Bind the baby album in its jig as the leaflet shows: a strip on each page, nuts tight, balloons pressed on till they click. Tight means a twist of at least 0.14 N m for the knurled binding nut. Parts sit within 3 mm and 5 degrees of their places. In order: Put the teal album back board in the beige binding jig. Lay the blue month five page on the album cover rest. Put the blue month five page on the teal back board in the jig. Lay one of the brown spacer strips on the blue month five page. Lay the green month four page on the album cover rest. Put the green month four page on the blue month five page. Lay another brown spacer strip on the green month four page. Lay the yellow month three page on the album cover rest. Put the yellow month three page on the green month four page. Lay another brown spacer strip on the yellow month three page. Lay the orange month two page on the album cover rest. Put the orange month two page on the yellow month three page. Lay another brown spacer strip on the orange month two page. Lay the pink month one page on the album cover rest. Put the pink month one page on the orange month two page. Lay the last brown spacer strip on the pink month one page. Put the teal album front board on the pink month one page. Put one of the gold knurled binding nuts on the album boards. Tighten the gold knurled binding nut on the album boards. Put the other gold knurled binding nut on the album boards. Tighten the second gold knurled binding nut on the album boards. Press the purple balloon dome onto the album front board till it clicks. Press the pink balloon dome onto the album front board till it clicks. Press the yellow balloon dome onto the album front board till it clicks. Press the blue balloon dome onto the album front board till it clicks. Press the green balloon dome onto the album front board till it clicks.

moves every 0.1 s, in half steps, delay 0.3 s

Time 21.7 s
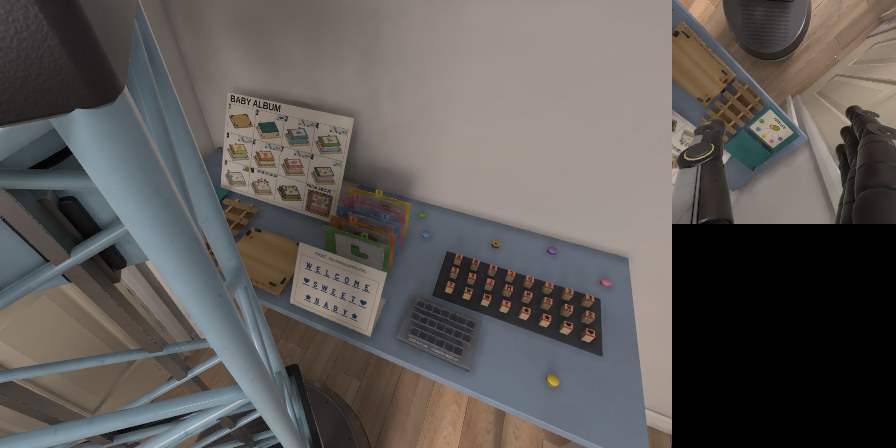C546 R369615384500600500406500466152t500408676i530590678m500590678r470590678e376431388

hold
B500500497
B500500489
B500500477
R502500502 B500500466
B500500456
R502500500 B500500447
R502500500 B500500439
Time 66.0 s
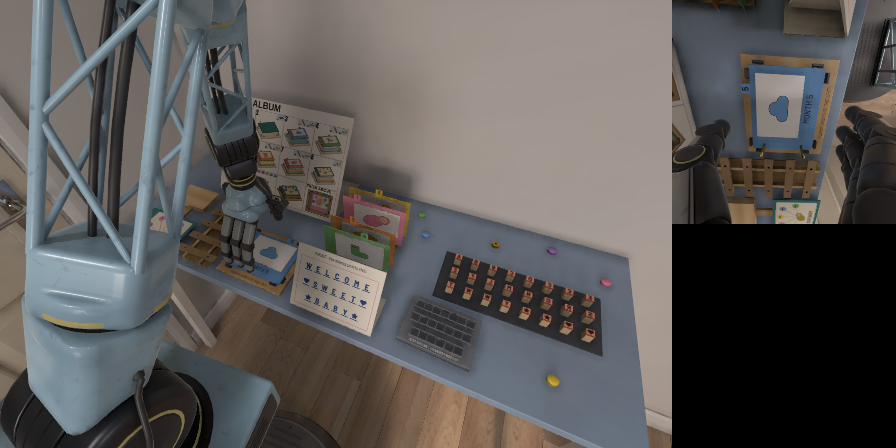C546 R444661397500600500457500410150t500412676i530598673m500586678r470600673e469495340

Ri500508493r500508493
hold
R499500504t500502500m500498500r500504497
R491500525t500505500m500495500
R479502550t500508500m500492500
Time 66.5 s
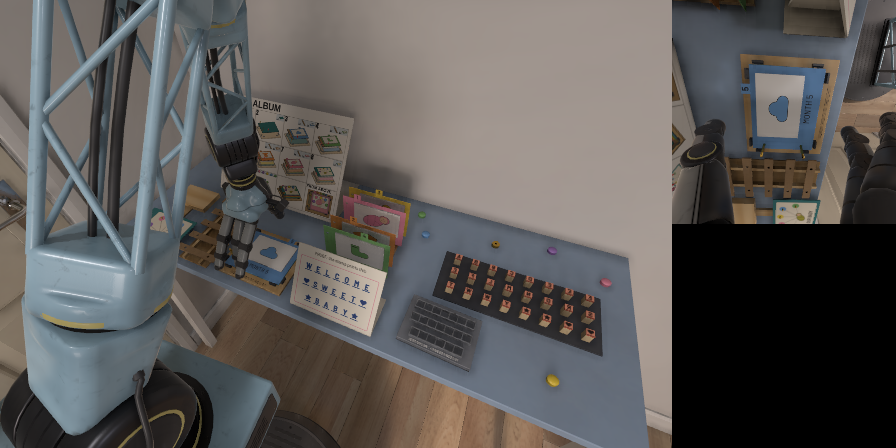C546 R444661397500600500457500410152t500407676i530623658m500591678r470623658e469495340

R470504569t500510499m500490499
R467504576t500510499m500490499
R467502578t500509499m500490499
R467504576t500507500m500490500
R467504578t500506500m500490500
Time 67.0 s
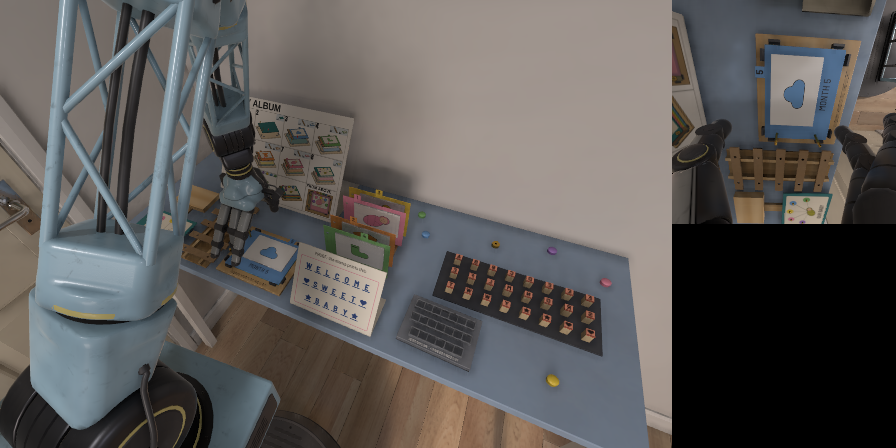C546 R439662410500600499457499410135t500419676i530624657m500578678r470625657e469500348

R467504578502500498500t500506500m500489501
R467504578t500507499m500489500
R468506574t500508499m500488500
R469510562t500508500m500488500
R469514548t500508500m500489500
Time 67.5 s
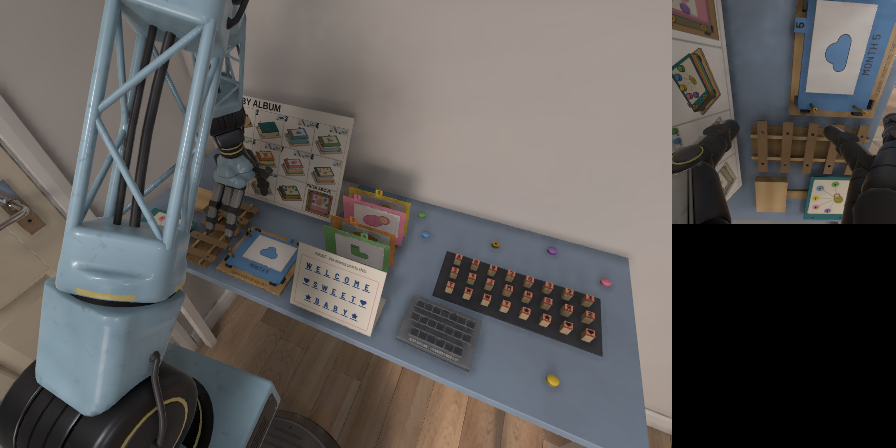C546 R430663431500600499457499410109t500429676i530624657m500562678r470625657e466509361

R471518532t500509500m500489495
R473522522t500509500m500489490
R475524517t500510500m500489486
R476522513t500510500m500490487
R485514508t500509498m500490491
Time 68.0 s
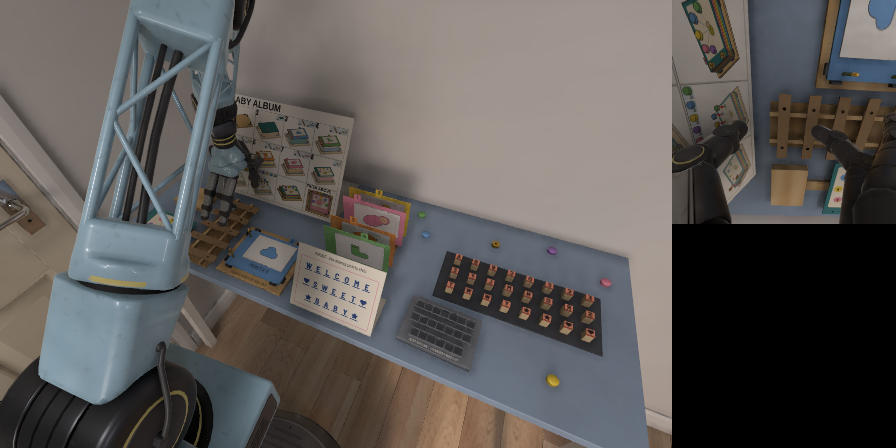C546 R422667443500600499457500410079t500440676i530624657m500543673r470625657e462518370

Rt500510493m500490496
Rt500510488m500490499
Rt500511485m500495500
Rt500510488m500495500
Rt500510493
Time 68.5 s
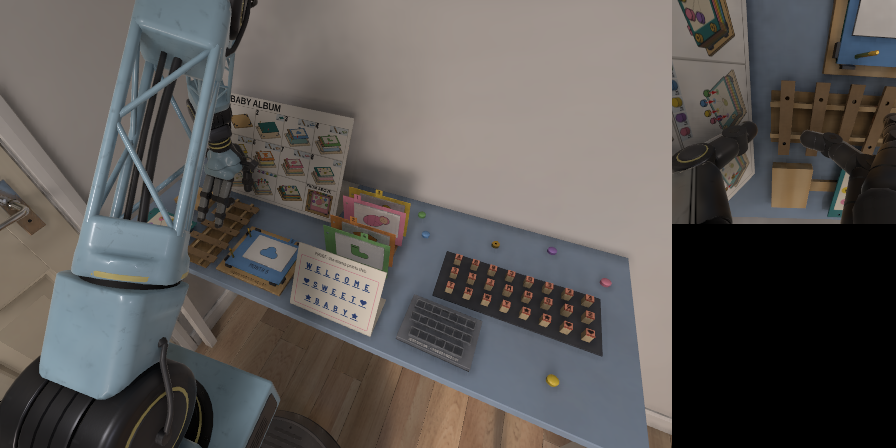C546 R418670445500600500457500410048t500456670i530624657m500527660r470625657e460520373

Rt500508497
Rt500506500
Rt500505501
Rt500503501
R500504498t500502500i500498502m500497499r500498502
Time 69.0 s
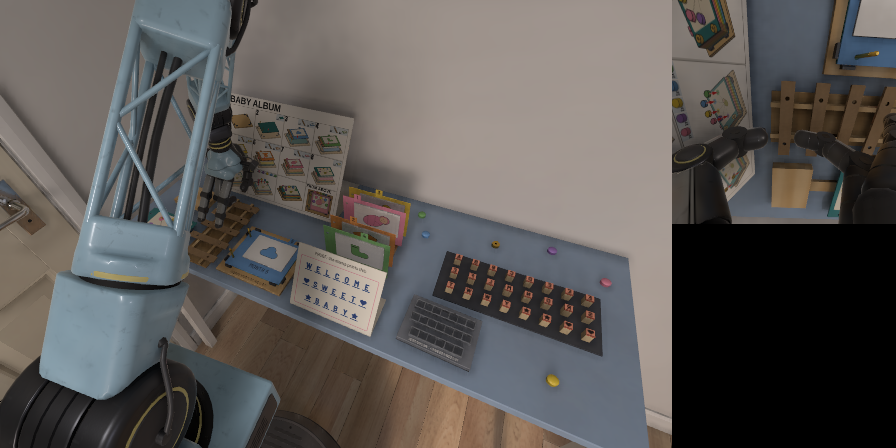C546 R418670445500600500457500410029t500470657i530624657m500522660r470625657e460520373

R498522498495500503500t500502500i500501500m500499500r500500501
R497540495491500507500t500501499
R500544498491502505500t500503499i500496503m500497499r500497502
R498534498t500501500i500499500m500501500r500500499
R498516500500500502500t500502500i500501499r500503497
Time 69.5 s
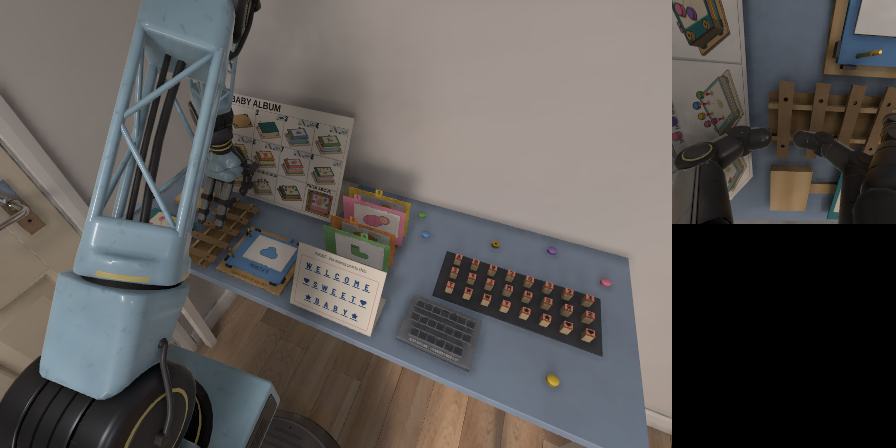C546 R418675445498600497457496410024t500473658i530625657m500521660r470625657e462524376

Rr500505496
hold
Rr500504496
Rt500502500m500499500r500501498
R500500500t500505500m500496500r500501499
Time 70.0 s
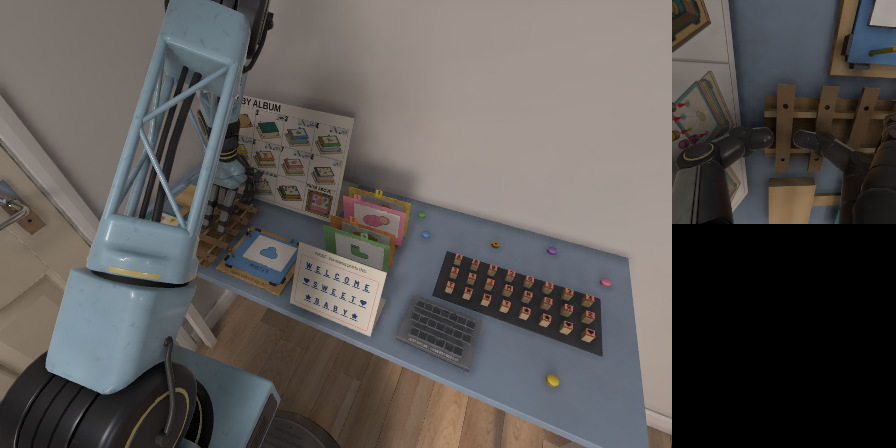C546 R418679444496600495457494410023t500475658i530625657m500522660r470623658e463528378

hold
Rt500504500m500496500
Rt500503500m500496500
Rt500503500m500496500
Rt500503500m500496500
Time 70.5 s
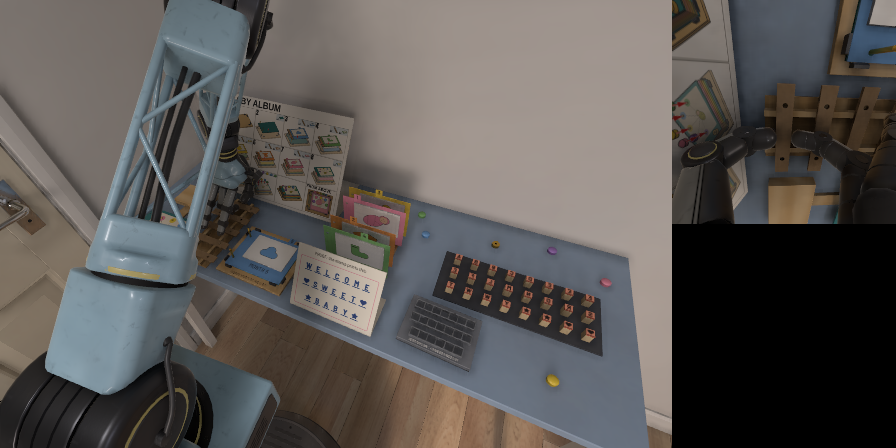C546 R418679444496600495457494410015t500480658i530625657m500518660r470625656e463528378

Rt500500499i500498502m500498499r500498502
Ri500495504r500495504
Ri500494505r500495504
Ri500494505m500499499r500496503
Rt500501499i500496503m500498499r500496503
hold
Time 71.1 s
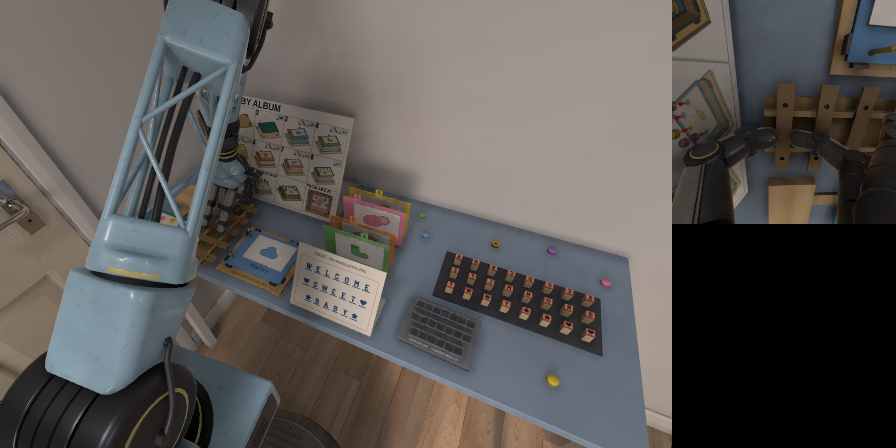C546 R418679444496600495457494410013t500480658i530622659m500516660r470622660e463528378

R500496500i500498502r500497503
R500474498t500501500r500498502
R501450496500504500500
R502440486500516498500i500499500r500500499
R504448474500530498500i500501499r500500499
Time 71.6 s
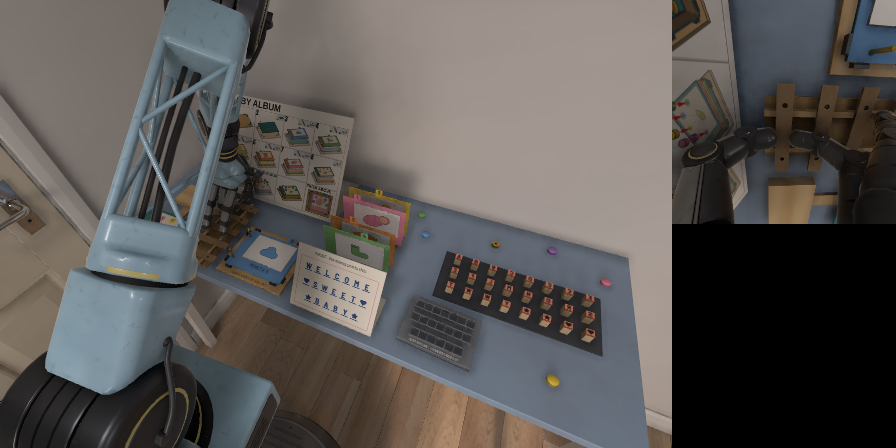C546 R418679444496600495457494410013t500480658i530617663m500516660r470617663e463527377

R503468460500548498500i500501499r500499500
R507488448500564498500i500499500r500500501
R508500441499570496500
R506502438499572496500e452456469
R507502436501574496500i500501500r500502498e448458469
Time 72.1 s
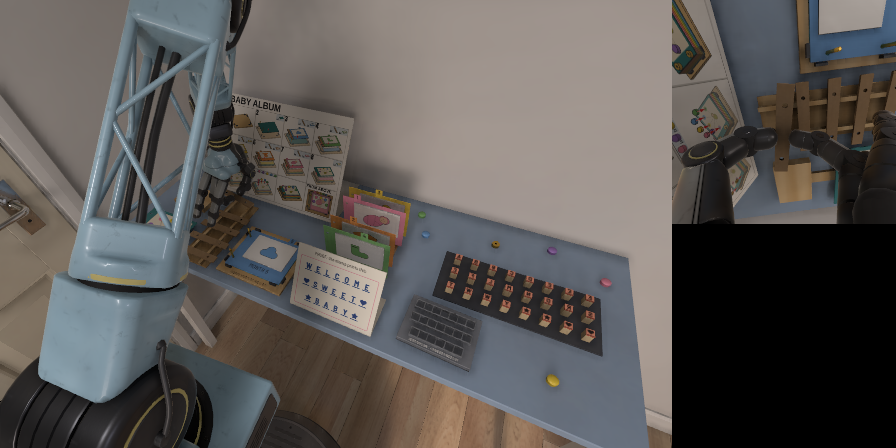C546 R419667438497600497433495426012t500480658i530617664m500516660r470615664e459514368

R507502436501576496500e452462467
R508502439500574498500e454466469
R508502439500574498500e451470471
R506502440499570496500e453474473
R505504446499564496500
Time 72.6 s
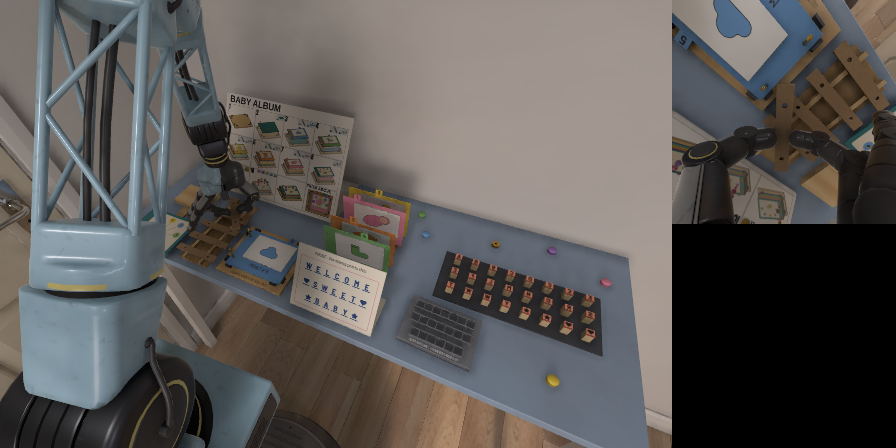C546 R421668421498600499401498486012t500480658i530616664m500516660r470615665e446503359

R505502460500546498500
R504500472498526498500
R502500482498510498500
R502502486
R501500492
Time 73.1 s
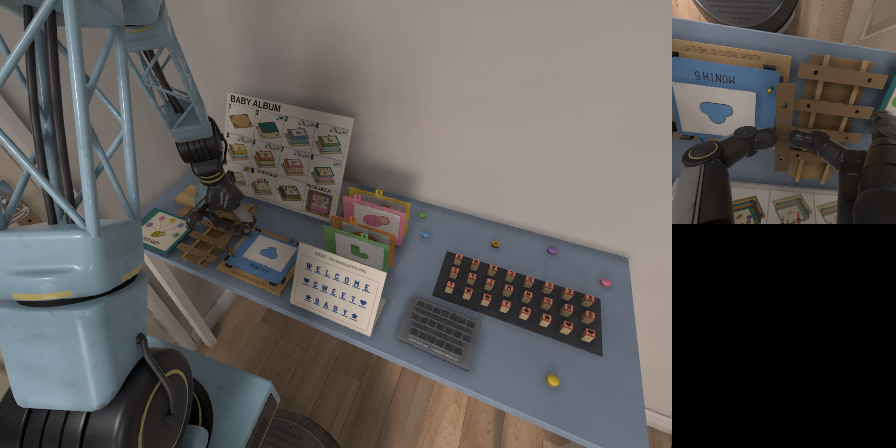C546 R422668408499600500409499541012t500480658i530616664m500516660r470614666e437498354

hold
R500500500500500500500
hold
hold
hold
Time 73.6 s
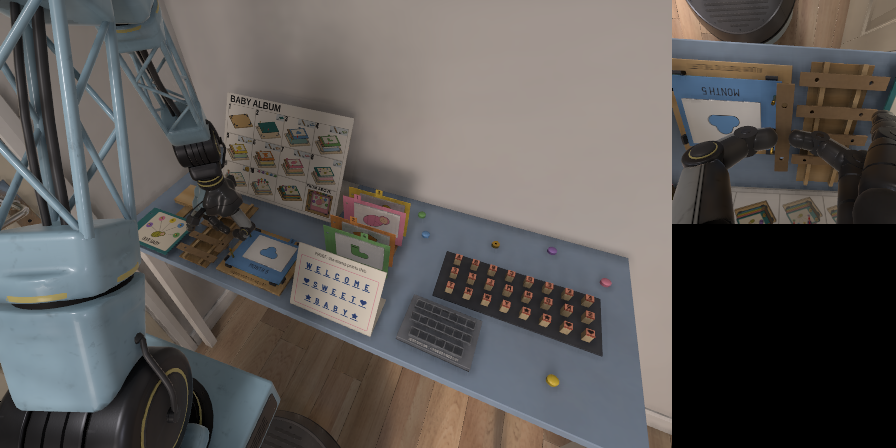C546 R422668406500600500410500543012t500480658i530616664m500516660r470614666e436497353

R508500497r500505496
R517502494502502500500i500501499r500506495
R519504495
R515504496i500502498m500499500
R508506499r500505496
R504506499i500502498
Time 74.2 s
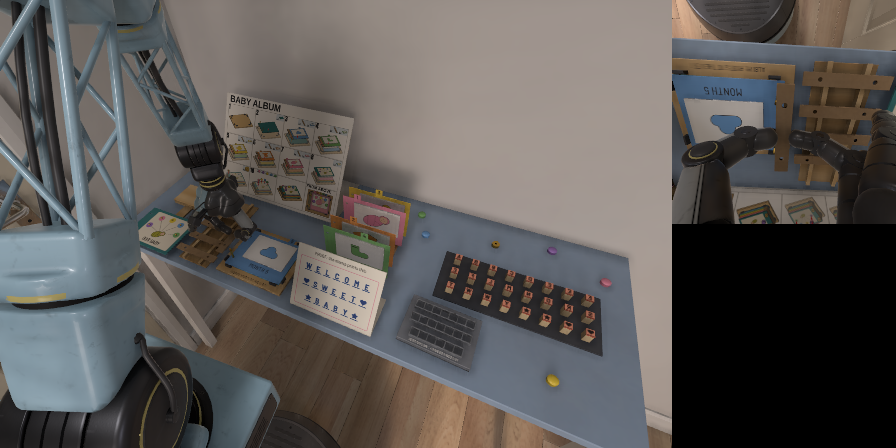C546 R425669405500600501410500544012t500480658i530616664m500516660r470616665e437497353

R502508500r500505496
R500512500i500502499
R500514500
R500514500r500501499
R500512500502500500500
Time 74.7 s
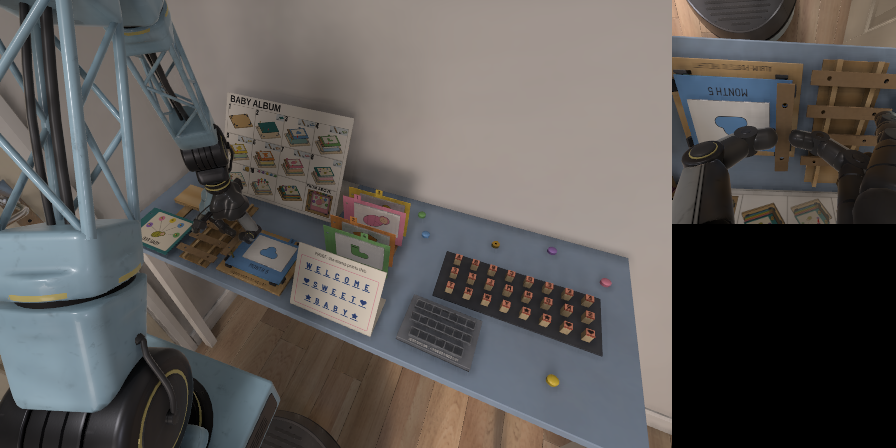C546 R426671404500600501410500544012t500480658i530618662m500516660r470621661e438498354

R500510500i500501499
hold
hold
R500500500i500499500
Ri500499500
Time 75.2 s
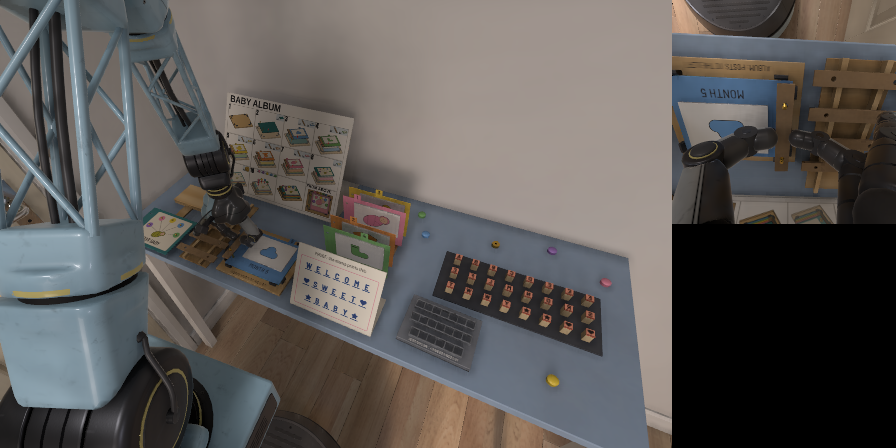C546 R426674404500600501410499544012t500480658i530620661m500516660r470620661e437500356

hold
hold
R500514500i500501500
R500524500
R500518500i500499500m500499500r500501499
Rt500499500m500501500r500501500
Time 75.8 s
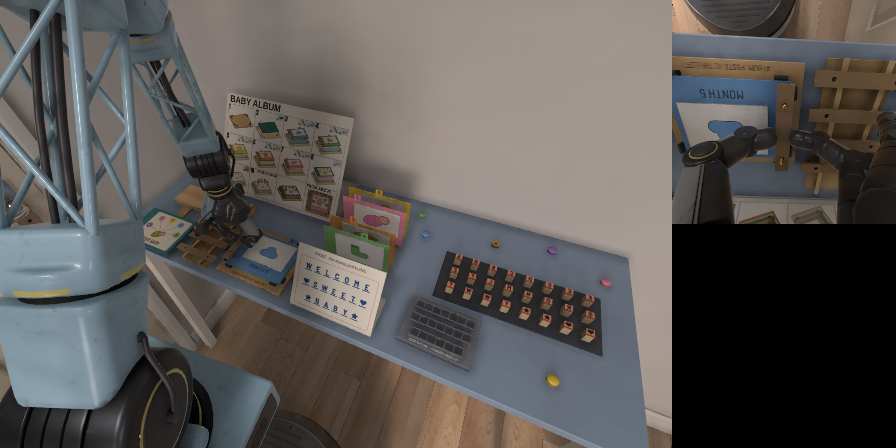C546 R426674405500600501410499544012t500480658i530620661m500516660r470620662e437501357

R500496498
Rt500498500m500502500r500501499
R500496500t500496500i500503498m500505500r500503497
R502490500t500496500i500504497m500506500r500504497
R504464499i500504497r500504497
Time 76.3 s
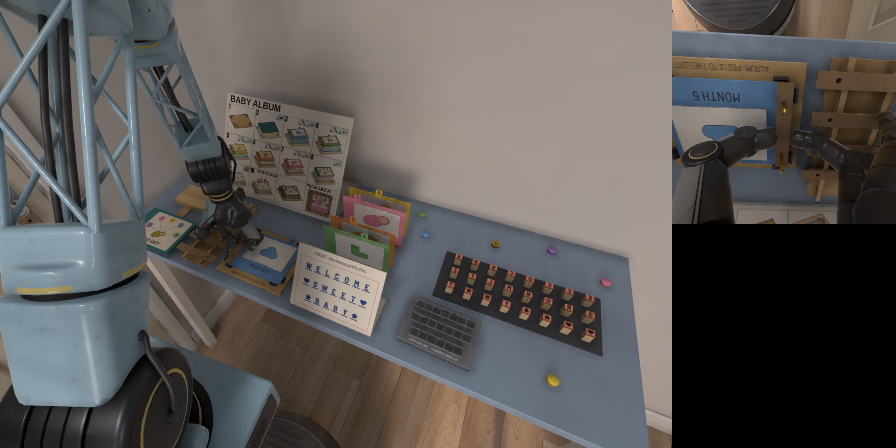C546 R426677404500600501410499544014t500480658i530619661m500517660r470619662e437502359

R508438497i500502499m500502500
R517428494r500501499
R523438491i500501499
R517464494r500502498
R506488497
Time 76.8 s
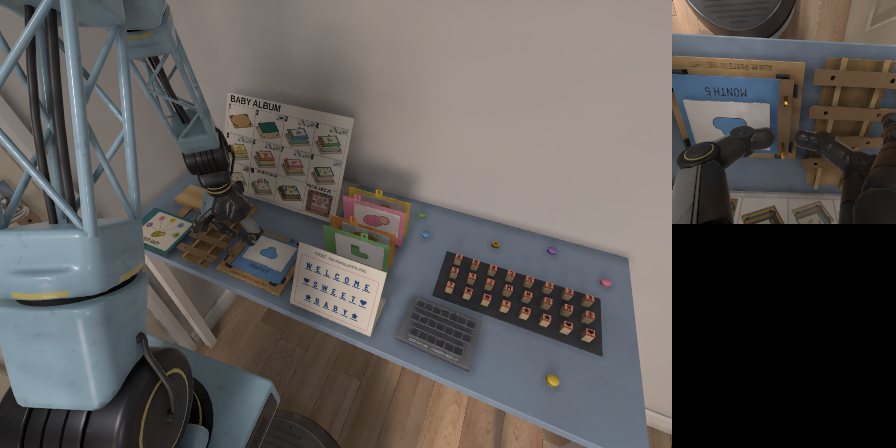C546 R428668404500600502410499543023t500476658i530624657m500522660r470623658e439495349

hold
hold
hold
Rt500492508i500496504m500508507r500498501
Rt500474518i500485512m500529518r500487509
